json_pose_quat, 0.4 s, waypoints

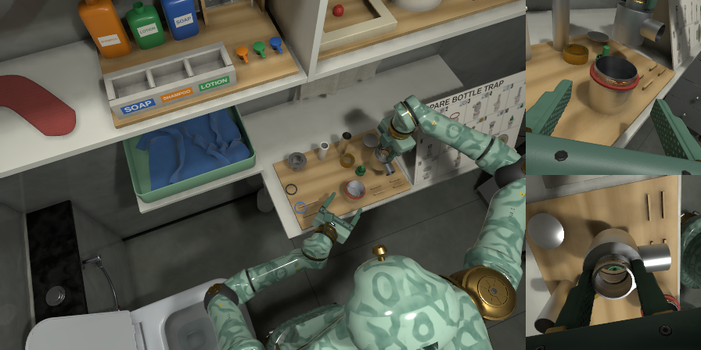R 532 -350 940, 0 -1 -100, -100 -6 0, 39. L 434 -174 871, 55 -80 -23, -82 -57 -1, 84. Base. Camera 163 199 1898, 41 -14 -90, -35 -94 -1
{"right": {"position": [0.532, -0.350, 0.940], "rotation": [0.001, 0.728, -0.686, 0.004], "gripper": 0.039}, "left": {"position": [0.434, -0.174, 0.871], "rotation": [0.286, 0.695, -0.367, 0.549], "gripper": 0.084}, "base": [0.000, 0.000, 0.000]}

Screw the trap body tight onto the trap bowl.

{"right": {"position": [0.500, -0.285, 0.969], "rotation": [0.002, 0.825, -0.565, 0.001], "gripper": 0.029}, "left": {"position": [0.460, -0.213, 0.846]}}
